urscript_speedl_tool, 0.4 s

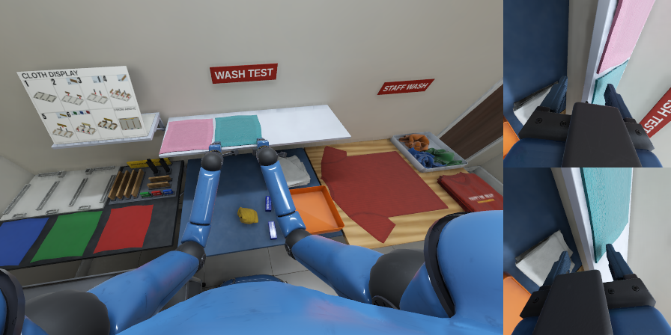R 43 607 606, -8 57 82, -6 -82 57, 69. L -165 607 579, -8 57 82, -5 -82 57, 72. Base. Head -6 52. Camera 1761, 0 79 62, 100 0 0

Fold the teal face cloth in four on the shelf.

speedl(in_tool([0.001, 0.006, 0.024, 0.00, 0.00, 0.00]), a=5) # right
rq_move(67) # right
speedl(in_tool([0.002, 0.006, 0.024, 0.00, 0.00, 0.00]), a=5) # left
rq_move(61) # left
set_base([0.000, 0.000, 0.000])
set_head([0.00, 0.00])
